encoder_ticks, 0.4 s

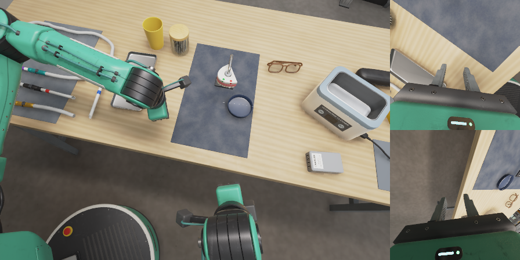R joints 105 21 -88 93 -91 78 -90, 636 19 925, 33 22 -92, 22 93 30, 40. L joints 118 58 -109 110 87 -92 36, 575 357 874, 21 23 -95, -21 -94 -28, 40. Torso joints 410. Camera 527 34 1461, 17 33 -93, 91 -41 2
3248,2284,1044,3104,1018,2940,1021,40,3391,2704,804,3302,3041,1000,2454,40,410

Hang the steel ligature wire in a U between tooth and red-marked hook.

3212,2288,1037,3132,847,2799,1204,40,3364,2582,778,3236,2920,1028,2412,40,411
